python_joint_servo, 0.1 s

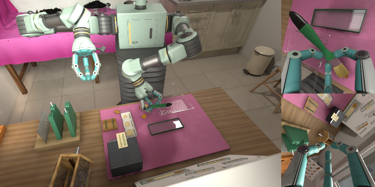R joints 112 61 -84 130 -134 100 -155, 499 -263 290, 66 7 -74, 72 20 66, 20, tips 0 -18 146, 15 9 147, -15 9 147. L joints 98 -4 -114 99 -137 118 23, 456 19 41, 28 47 -84, 79 -61 -8, 30, tips 0 24 132, 18 -11 130, -21 -12 131. Torso joints 296. Base. Camera 1051 -126 688, -73 9 -67, 12 99 1
right.servo_j([1.950, 1.073, -1.468, 2.266, -2.347, 1.749, -2.698])
right.gripper.move(0.020)
right.move_thumb(0.000, -0.018, 0.146)
right.move_index(0.015, 0.009, 0.147)
right.move_middle(-0.015, 0.009, 0.147)
left.servo_j([1.708, -0.072, -1.991, 1.726, -2.389, 2.063, 0.406])
left.gripper.move(0.030)
left.move_thumb(0.000, 0.024, 0.132)
left.move_index(0.018, -0.011, 0.130)
left.move_middle(-0.021, -0.012, 0.131)
torso.move(0.296)
base.move(0.000, 0.000, 0.000)

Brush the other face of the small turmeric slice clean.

right.servo_j([1.950, 1.074, -1.468, 2.267, -2.347, 1.749, -2.698])
right.move_thumb(0.000, -0.018, 0.147)
right.move_middle(-0.016, 0.009, 0.147)
left.servo_j([1.714, -0.046, -1.977, 1.734, -2.403, 2.081, 0.377])
left.gripper.move(0.015)
left.move_thumb(0.000, 0.019, 0.129)
left.move_index(0.017, -0.009, 0.129)
left.move_middle(-0.019, -0.008, 0.130)
